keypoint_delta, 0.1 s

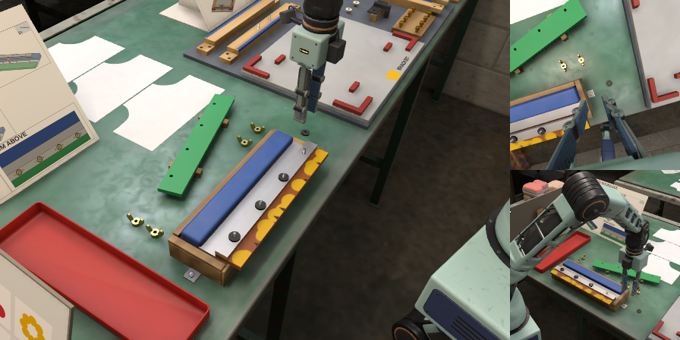R 137 587 784, 0 100 0, 56 0 83, 34. Base. Camera 1520, 4 70 71, 100 -5 0

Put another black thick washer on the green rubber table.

R482498447506500495496500501 B500500500
